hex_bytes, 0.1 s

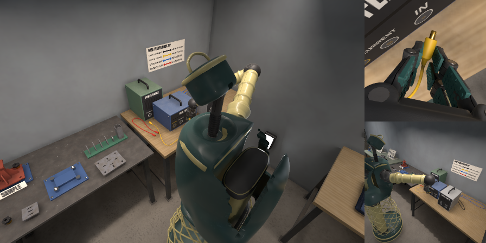R 80 1022 1248, -9 96 28, 98 13 -14, 18. Base. Camera 1124, 1 64 77, 100 -1 0

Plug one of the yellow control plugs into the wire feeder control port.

7667B77BB82A813695FF5800800800
